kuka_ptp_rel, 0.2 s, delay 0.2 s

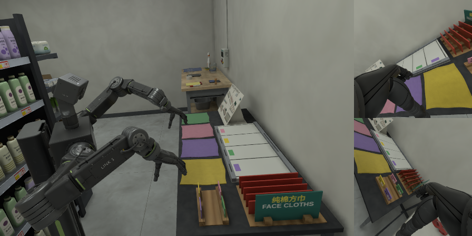R joints 68 112 -43 121 102 -72 16, 358 -442 316, 0 0 -100, 100 0 0, 81, tips 13 -10 103, 18 89 104, 3 90 105, -11 90 102, -24 88 86. L joints 126 9 -111 86 91 -69 76, 560 -38 309, 0 0 -100, -100 0 0, 81, tips 13 10 103, 18 -89 104, 3 -90 105, -11 -90 102, -24 -88 86. Torso joints 685. Base. Camera 177 -1073 782, 32 87 -37, 92 -38 -10

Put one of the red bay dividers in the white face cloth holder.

R: PTP_REL {A1 -0.37, A2 -0.62, A3 0.55, A4 0.03, A5 -0.45, A6 -0.38, A7 0.59}
L: PTP_REL {A1 -0.25, A2 0.24, A3 -0.10, A4 -0.20, A5 -0.03, A6 0.21, A7 -0.35}
SET_base({forward 8.3, left 8.3, turn_left -1.16})
